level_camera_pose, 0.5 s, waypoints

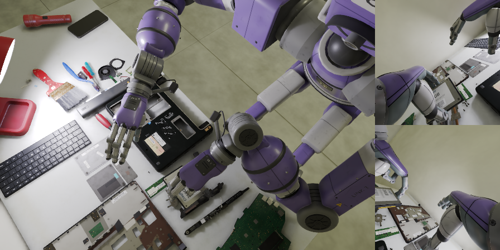R -104 659 264, -17 79 -59, -22 -61 -76, 96, tips 15 -12 123, 21 106 124, 4 106 125, -13 107 122. L 45 692 177, -19 97 -18, 76 26 59, 65, tips 15 -6 125, 24 -86 126, 6 -86 125, -10 -43 56. Base. Camera 788, 7 89 45, 100 -8 0
R474665316483579441478439424096t500500500i500500500m500500500r500500500 L511673294481597482576526559065t500500500i500500500m500500500r500500500 B500500500

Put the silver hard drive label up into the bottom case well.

R474665316484579441479439424096 L511673299483597483573524564050t501481499i499507500m500509499
